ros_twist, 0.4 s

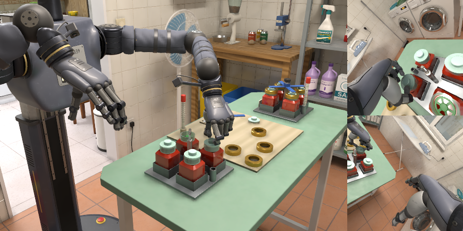R 490 -225 287, 1 0 -100, 94 34 0, 96, tips 15 -12 123, 21 106 124, 4 106 125, -13 107 122, -28 104 102. L 582 125 106, 0 0 -100, -76 64 0, 18, tips 17 -24 106, 17 -70 108, 6 -44 71, -10 -41 63, -22 -40 57. Base. Camera 990 -634 557, -54 74 -39, 81 59 -1

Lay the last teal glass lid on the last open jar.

right_twist: {linear: {x: 0.000, y: 0.000, z: 0.000}, angular: {x: 0.00, y: 0.00, z: 0.00}}
right_gripper: {position: 0.096}
right_thumb: {thumb_x: 0.000, thumb_y: 0.000, thumb_z: 0.000}
right_index: {index_x: 0.000, index_y: 0.000, index_z: 0.000}
right_middle: {middle_x: 0.000, middle_y: 0.000, middle_z: 0.000}
right_ring: {ring_x: 0.000, ring_y: 0.000, ring_z: 0.000}
right_little: {little_x: 0.000, little_y: 0.000, little_z: 0.000}
left_twist: {linear: {x: -0.003, y: 0.032, z: 0.043}, angular: {x: 0.00, y: 0.00, z: 0.10}}
left_gripper: {position: 0.020}
left_thumb: {thumb_x: -0.002, thumb_y: 0.002, thumb_z: 0.000}
left_index: {index_x: -0.003, index_y: -0.002, index_z: 0.000}
left_middle: {middle_x: 0.000, middle_y: 0.000, middle_z: 0.003}
left_ring: {ring_x: 0.000, ring_y: 0.000, ring_z: 0.003}
left_little: {little_x: -0.001, little_y: 0.001, little_z: 0.002}
cmd_vel: {linear: {x: 0.000, y: 0.000}, angular: {z: 0.000}}
